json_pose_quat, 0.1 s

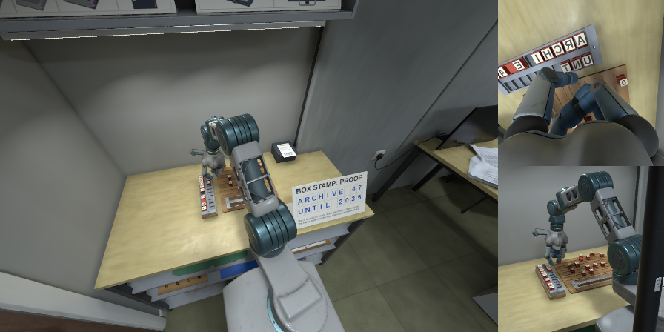R 651 166 72, 0 9 -100, 44 -89 -8, 21, tips 0 -20 157, -23 0 97, 0 20 157, 15 0 128. Base. Camera 19 144 752, 68 -17 -71, -24 -97 0
{"arm": {"position": [0.651, 0.166, 0.072], "rotation": [0.043, -0.973, -0.226, -0.009], "gripper": 0.021, "thumb": [0.000, -0.020, 0.157], "index": [-0.023, 0.000, 0.097], "middle": [0.000, 0.020, 0.157], "ring": [0.015, 0.000, 0.128]}, "base": [0.000, 0.000, 0.000]}

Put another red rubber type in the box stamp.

{"arm": {"position": [0.666, 0.137, 0.072], "rotation": [0.032, -0.909, -0.415, -0.014], "index": [-0.023, 0.000, 0.098], "middle": [0.000, 0.019, 0.157], "ring": [0.018, 0.000, 0.125]}}
